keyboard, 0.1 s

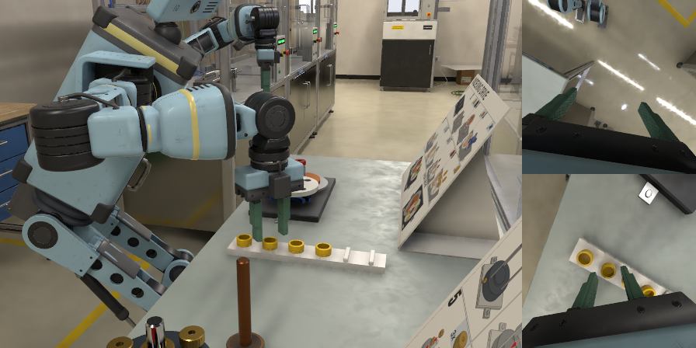R 11 378 809, 1 100 0, 87 -1 48, 41. L 10 247 1582, 0 100 1, -6 -1 100, 110. Base. Camera 422, 0 32 95, 100 1 0

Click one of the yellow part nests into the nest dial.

R> a1 f4
